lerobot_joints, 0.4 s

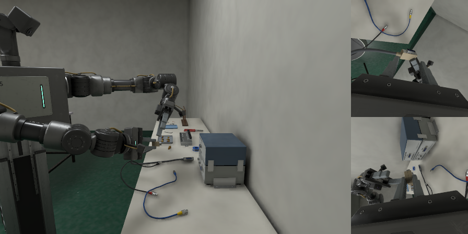R joints 81 -15 -105 51 -1 26 -21, 556 326 231, -6 96 -27, 27 -25 -93, 17. L joints 86 78 -79 104 -54 25 3, 527 397 267, 38 -64 -67, 69 -28 67, 54. Torso joints 752. Camera 1137 -153 493, -68 71 -20, 72 69 1
{"right_j1.pos": 80.9, "right_j2.pos": -14.6, "right_j3.pos": -105.4, "right_j4.pos": 51.3, "right_j5.pos": -1.3, "right_j6.pos": 25.6, "right_j7.pos": -21.0, "right_grip.pos": 15, "left_j1.pos": 85.6, "left_j2.pos": 78.0, "left_j3.pos": -78.9, "left_j4.pos": 103.7, "left_j5.pos": -53.7, "left_j6.pos": 25.0, "left_j7.pos": 3.1, "left_grip.pos": 49, "t1.pos": 752.3}

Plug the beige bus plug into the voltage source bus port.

{"right_j1.pos": 78.0, "right_j2.pos": -16.0, "right_j3.pos": -104.0, "right_j4.pos": 49.8, "right_j5.pos": 0.6, "right_j6.pos": 21.5, "right_j7.pos": -13.8, "right_grip.pos": 0, "left_j1.pos": 79.9, "left_j2.pos": 85.9, "left_j3.pos": -79.1, "left_j4.pos": 114.3, "left_j5.pos": -39.5, "left_j6.pos": 12.2, "left_j7.pos": 11.0, "left_grip.pos": 41, "t1.pos": 752.4}
